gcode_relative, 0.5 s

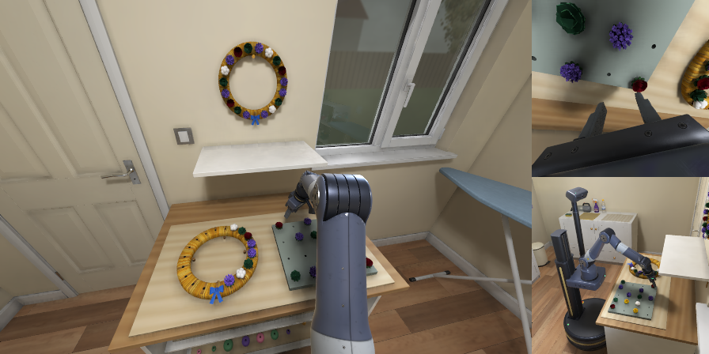R 645 -93 120, 28 19 -94, -55 84 1, 54. Base. Head -10 30. Camera 30 138 691, 85 -15 -50, -17 -98 0

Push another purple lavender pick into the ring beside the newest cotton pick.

G91 G1 X-4.3 Y-84.2 Z-22.6 A0.1 B0.0 C2.7 S53.7
